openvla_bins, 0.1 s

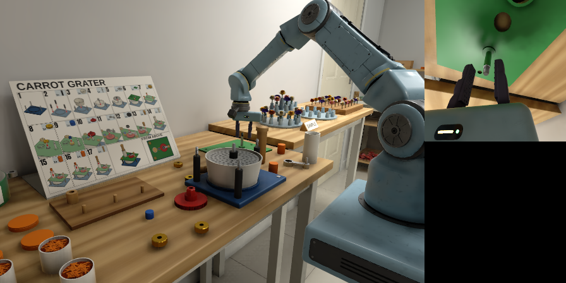R 101 -27 1079, -3 98 20, -98 -7 18, 32. Camera 328, 2 -96 -28

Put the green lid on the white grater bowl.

129 133 128 128 128 128 115
